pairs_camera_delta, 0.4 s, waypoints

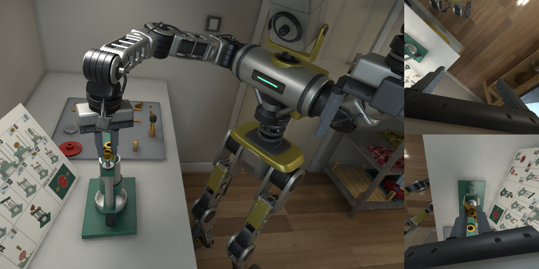R -224 37 650, -16 80 58, -88 15 -46, 20. L 224 23 389, -17 80 57, 67 52 -53, 110. Base. Camera 739, 17 -80 -57

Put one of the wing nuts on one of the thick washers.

R: position x=-1 y=+11 z=+8 rotation rx=-0.2 ry=-0.1 rz=+0.2 grip=-6 | L: position x=+0 y=+0 z=+0 | base forward=-1 left=+0 turn_left=+0.0
